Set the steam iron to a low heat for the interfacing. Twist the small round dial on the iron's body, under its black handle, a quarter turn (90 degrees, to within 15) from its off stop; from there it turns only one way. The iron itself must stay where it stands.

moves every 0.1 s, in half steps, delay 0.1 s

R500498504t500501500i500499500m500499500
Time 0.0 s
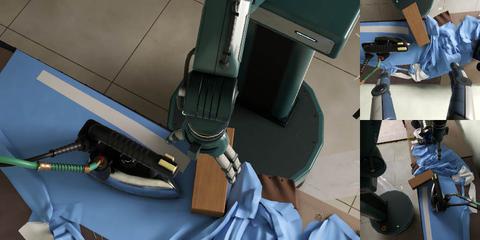C565 R516744339500600500588500452106t500437622i510562623m490562623e526666392

R500504504496510498500t500509500i500491500m500491500
R500514504492526495500t500512500i500488500m500488500
R499524508489546491500t500511500i500489500m500489500
R503534512485564487500t500509499i500490499m500490499
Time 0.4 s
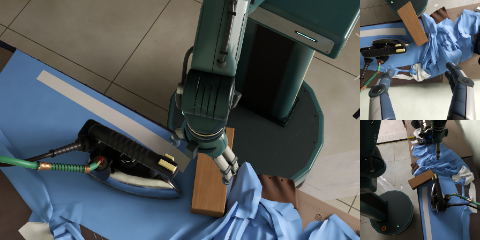C565 R517746340502600497580496441093t500446623i510553624m490553624e526666393

R502538520483580484500t500507499i500490499m500490499
R503540528484590480500t500506500i500489500m500489500
R503538534484596480500t500506500i500488500m500488500
R500538540486598481500t500507500i500488500m500488500
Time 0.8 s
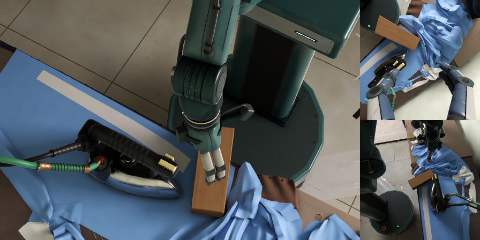C565 R518755343508598482531480407073t500454622i510541623m490541623e525664398

R500536544488596481500t500507500i500489500m500489500
R498534546487594483500t500508500i500495500m500495500
R496528544487584485500t500508500i500496500m500496500
R492524539489568489500t500508500
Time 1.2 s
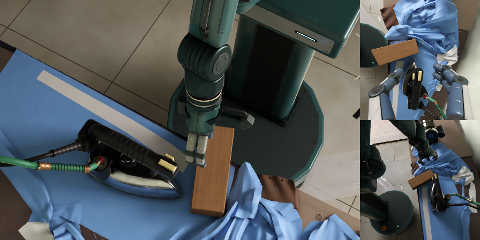C565 R517762352502595468460471413054t500462622i510531623m490531623e525662403

R491522537491560491500t500501500i500496500m500496500
R490522539491558491500t500509498i500490498m500490498
R490522539491558493500t500503500i500498500m500498500
R492522539488556495500t500512498i500493499m500493499
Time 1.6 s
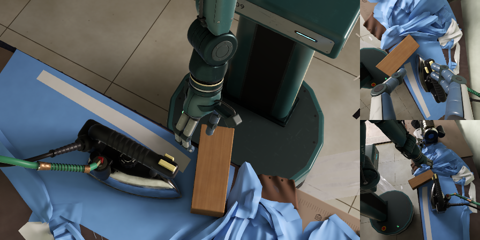C565 R515767360492592462424470442041t500469622i510525622m490525622e521664408

R488526539486560497500t500500501i500505501m500505501
R484532543484566499500
R480536540480566502500
R476538538477562506500e528544499
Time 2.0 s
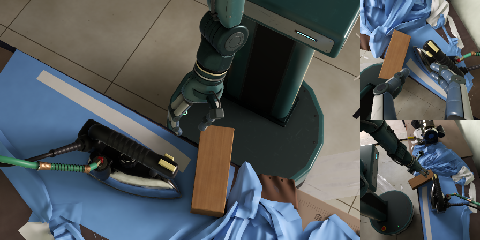C565 R512773367477589461408467479039t500473622i510526623m490526623e523669413

R473542530473556510500
R468546523467552515500t500499500
R465550515458548516500
R463554509452546516500
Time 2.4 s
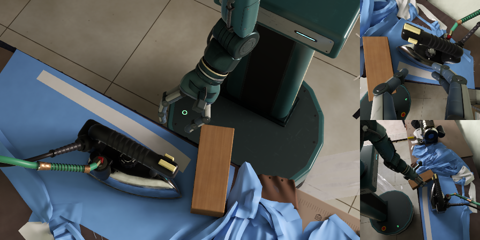C565 R504783374450576457413461532043t500471622i510529623m490529623e530681410

R462556501449540513500e530612434
R464552495447534511500e524614434
R473542490453524506500e516596455
R481530492464518503500e506570480
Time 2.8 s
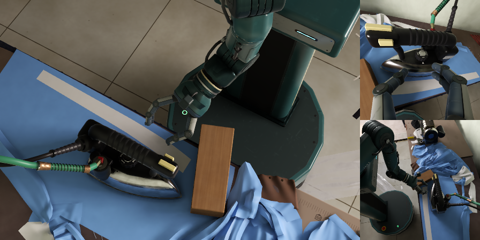C565 R497792374433555451429470564044t500470622i510529623m490529623e536704399

R488516497480510502500e503538490
hold
hold
R500498500
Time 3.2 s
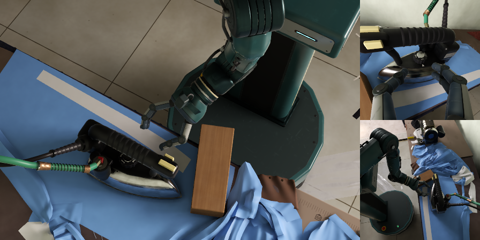C565 R494796373428546448435481573044t500470622i510529623m490529623e537714396

R500500498
R489506491
R475512484
R466516479
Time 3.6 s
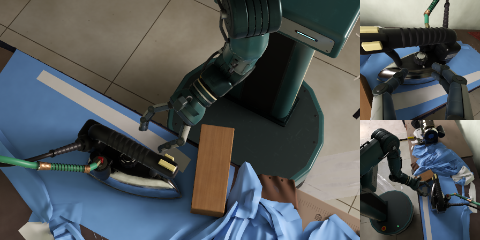C565 R493797371428545448435481573044t500470622i510529623m490529623e536714395

R464518477
R466518477
R472516479
R479512484
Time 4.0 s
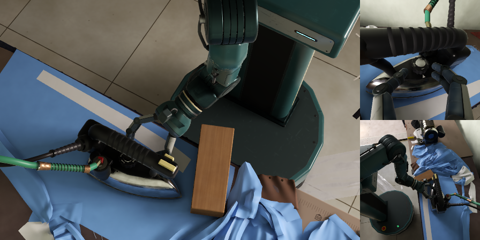C565 R486801367428546448435480573044t500470622i510529623m490529623e527718393

R487508491
R492504495
R496500498
hold
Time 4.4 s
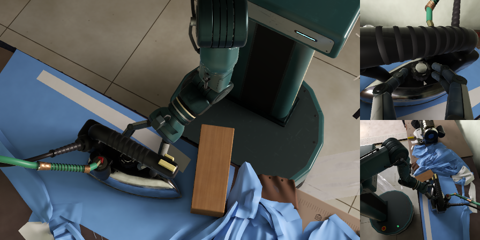C565 R482803364428546448435481573044t500470622i510529623m490529623e524720393

hold
R500500502
hold
Rt500505500i500495500m500495500
hold
Rt500505500i500495500m500495500
Rt500502500i500499500m500499500
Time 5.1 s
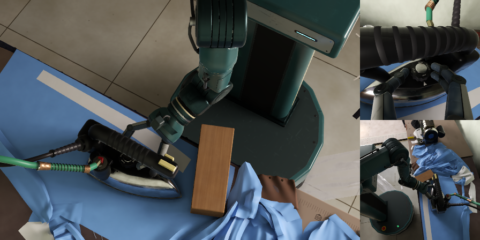C565 R482803364428546448435481573038t500473622i510526623m490526623e523720393

Rt500505499i500497499m500496499
Rt500507498i500495499m500494499
R498498502500490500500t500505498i500496499m500495499
R495500506500472500500t500506499i500496500m500493499
R493500507500456500500t500507498i500497499m500492498
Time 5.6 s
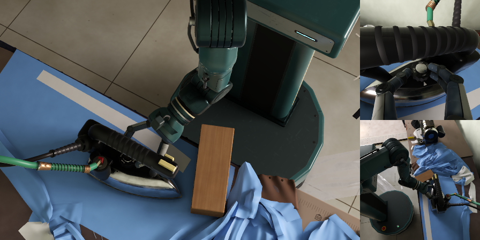C565 R482803364429546446433480571032t500477622i510521622m490525623e522720393

R493500507498444500500t500508498i500496499m500491498
R491500507498442498500t500509498m500491498
R493500507498448498500m500490498
R493498505500462500500t500510498i500497500m500489498
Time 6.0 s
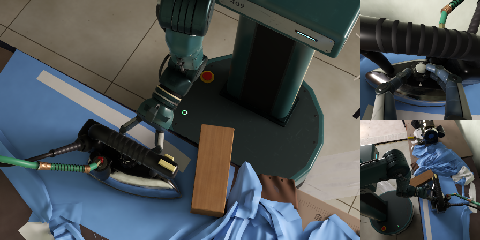C565 R482803365449546427414481548029t500477622i510518622m490525623e506720402

R496498504500480500500
Rt500509497i500499500m500491498
Rt500507498i500502500m500493498
Rt500505499i500504501m500494499
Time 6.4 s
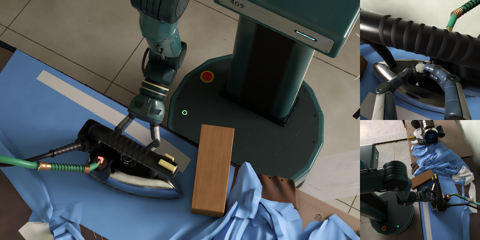C565 R481803365467546417406481527028t500477622i510515622m490524623e498720408

Rt500503499i500502500m500497499
R500500500t500501500i500499500m500499500
R500500500500502500500t500499500i500499500m500501500
R502500500500504500500t500498500i500501500m500503500
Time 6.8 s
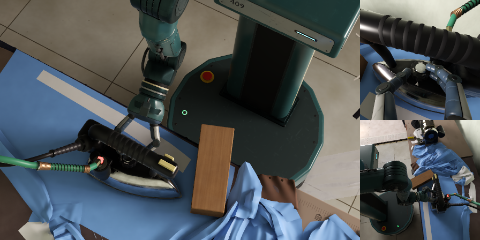C565 R481803365467546417406481527030t500476622i510517622m490524623e497720408

R502500498500512500500t500497500i500503500m500504500
R504500496500528500500t500495500i500509501m500506500e551500470
R507500495500544500500t500495500i500510501m500503500
R509498495500554502500t500497500m500501500
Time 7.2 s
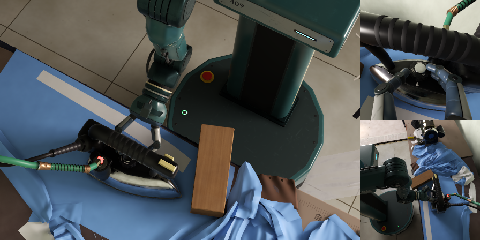C565 R481803365461546420408481534035t500473622i510518622m490527623e502720404

R510498495500556502500t500499500i500505501
R509498495500550500500i500503500
R506500497500536500500i500502500
R502500500500518500500
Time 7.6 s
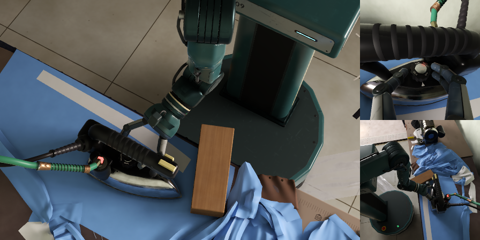C565 R482803364433546442429481568044t500470622i510527623m490529623e520720394

hold
R500498502
hold
hold
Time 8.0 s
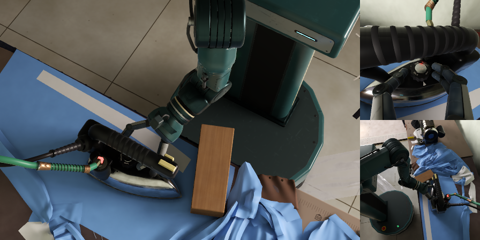C565 R482803364428546447434481573044t500470622i510529623m490529623e523720393

Rt500504500i500497500m500496500
Rt500505500i500495500m500495500
Rt500505500m500495500
Rt500505500i500495500m500495500
Rt500503499i500499499m500498499
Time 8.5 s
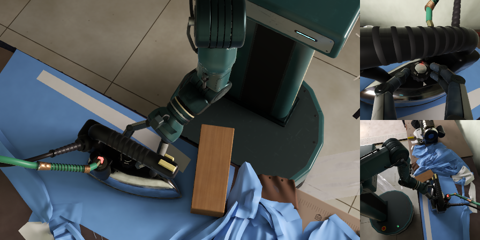C565 R482803364428546447434481573037t500474623i510525623m490526623e523720393

Rt500507498i500496499m500494499
R500500502500498500500t500510497i500494499m500492498
R498500504500484500500
R497498506500466500500t500510498i500494499m500490498
R495498508500452500500t500510497m500488497
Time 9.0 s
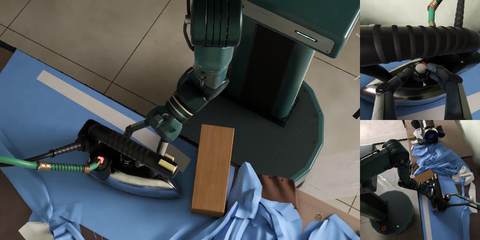C565 R482803364433546442429481567030t500478622i510518622m490525623e521720394

R491500507500444500500i500497499
R491500507500446500500m500488498
R493498507498454500500t500508498m500490498
R496498504498472500500t500507498i500501500
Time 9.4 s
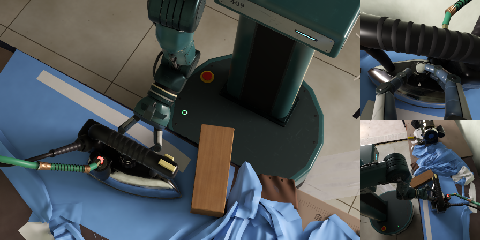C565 R481803365459546421409481537028t500478622i510515621m490525623e505720402

R498500502500488500500t500506499i500502501m500491499
hold
Rt500506499i500502501m500492499
Rt500505499m500494499
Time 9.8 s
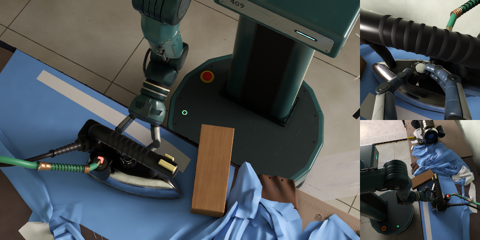C565 R481803365466546418406481529029t500477622i510517622m490525624e498720407

Rt500502500i500500499m500498500
R500500500500502500500t500499500m500501500
R502500500500504500500t500498500i500501500m500502500
R502500498500506500500t500497500i500503501m500504500e514500497
R502500496500520500500t500496500i500505501m500504500e536500483
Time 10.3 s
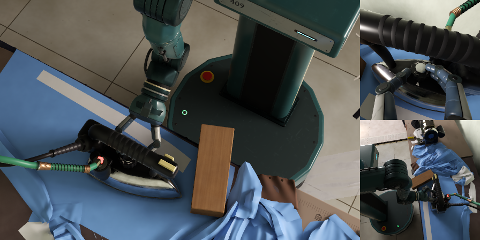C565 R481803365464546419407481530032t500475622i510517621m490527624e499720406

R506498497500534500500t500495500i500509501
R509498495500548500500i500509501m500501500
R507498495500556502500
R507498495500552502500m500499499
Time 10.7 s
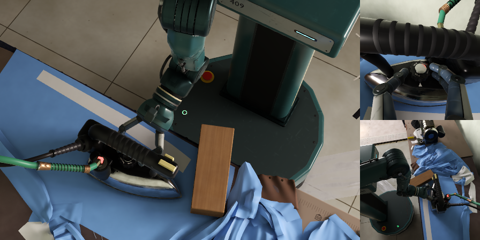C565 R482803364444546431418481554042t500471622i510525623m490529624e510720400

R506500497500542500500i500502500
R506500499500526500500
hold
hold
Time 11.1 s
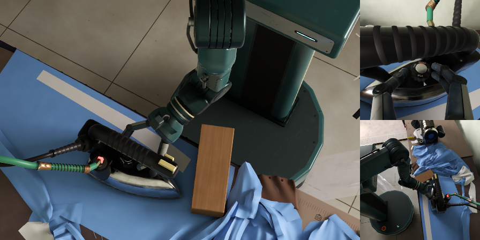C565 R482803364429546447434481572044t500470622i510528623m490528623e523720393

hold
Rt500504500i500497500m500497500
Rt500505500i500495500m500495500
Rt500505500
Rt500505500i500495500m500495500
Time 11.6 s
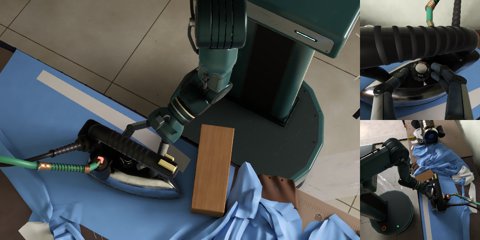C565 R482803364428545447434481573040t500473622i510526623m490527623e523720393

Rt500502499i500499500m500499500
Rt500506498i500497499m500496499
R500500500500498500500t500507498i500497499m500494499
R498498502500486500500
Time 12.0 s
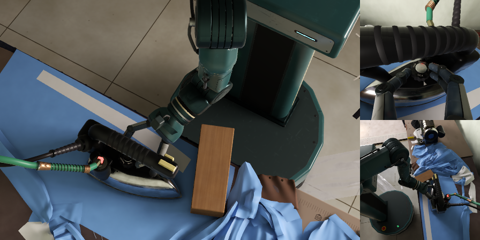C565 R482803364428545447434481573034t500476622i510523623m490525623e523720393

R495498506500470500500t500507498i500496499m500491498
R493498507500456500500i500496500m500490498
R491500507498448500500t500508498i500495499m500489497
R491500507498450498500t500509497m500488497
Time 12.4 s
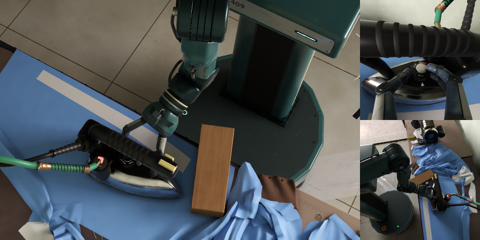C565 R482803364443546432419480555029t500478621i510518622m490525623e516720396

R493498505500458498500t500510497i500497499
R496498504500474500500i500498500
Rt500509498m500489498
Rt500508498i500500501m500490498
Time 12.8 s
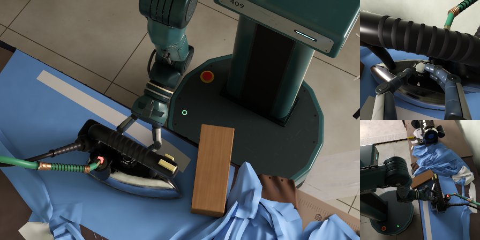C565 R481803365461546420408481534027t500478621i510515621m490524623e501720404

Rt500507499i500501501m500492499
Rt500506499i500501500m500493499
Rt500502500m500497500
R500500500500502500500t500500499m500501500
R500500500500504500500t500498500i500502500m500502500
